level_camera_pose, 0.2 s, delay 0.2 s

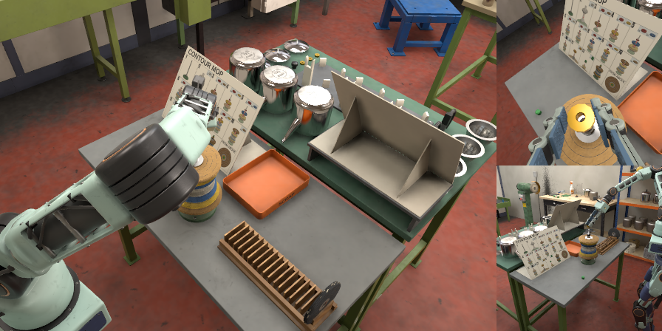R -125 712 825, -15 76 63, 97 0 23, 38. Base. Camera 1046, 3 71 70, 100 -4 0
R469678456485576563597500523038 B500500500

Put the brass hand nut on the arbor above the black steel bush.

R469679457486576563597499523029
